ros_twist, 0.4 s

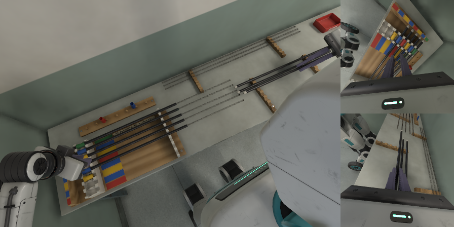R 361 -559 73, 21 74 -63, 97 -11 20, 11. L 450 407 169, 20 -2 -98, 76 63 14, 20. Base. Camera 201 147 775, 37 -13 -92, -50 -86 -8

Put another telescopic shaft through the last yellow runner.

right_twist: {linear: {x: -0.027, y: 0.223, z: 0.045}, angular: {x: 0.03, y: 0.32, z: 0.00}}
right_gripper: {position: 0.000}
left_twist: {linear: {x: 0.000, y: 0.000, z: 0.000}, angular: {x: 0.00, y: 0.00, z: 0.00}}
left_gripper: {position: 0.020}
cmd_vel: {linear: {x: 0.000, y: 0.000}, angular: {z: 0.000}}
